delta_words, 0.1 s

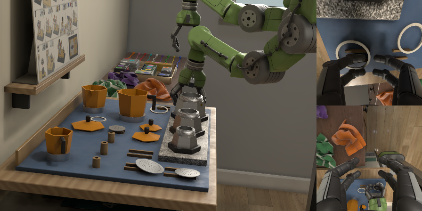R 131 309 1996, 0 100 -1, 100 0 -9, 45, tips 19 -30 147, 18 31 146, -18 30 147, -18 -30 146. L 134 480 1748, -10 99 13, -99 -12 11, 16, tips 18 16 131, 18 -16 130, -18 -16 130, -18 16 130. Base. Camera 1329, 2 26 96, 100 -8 0

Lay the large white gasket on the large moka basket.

R right 0i500500500m500500500r500500500 L right 0 close 11t500494500i500505500m500504500r500495500 B500500500
